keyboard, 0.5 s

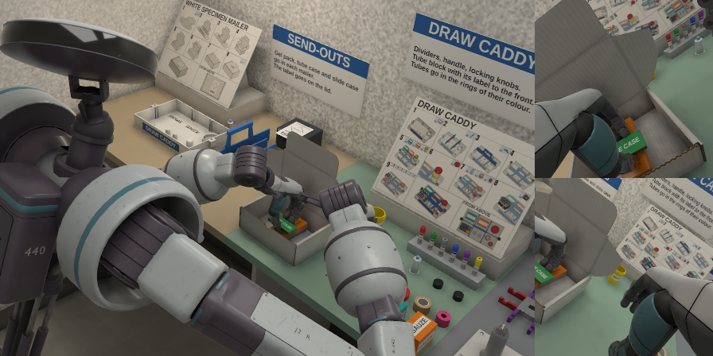R 270 966 1159, 4 100 6, 59 -7 81, 64, tips 21 16 153, 30 100 155, 5 100 155. L 120 1048 1343, 3 100 2, -72 4 -69, 29, tips 22 -31 153, 29 -80 155, 5 -81 154. Base. Camera 1963, 4 56 83, 100 -7 0

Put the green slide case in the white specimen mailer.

L> z2 thumb -2 16 3 index 0 -11 3 middle 0 -6 2
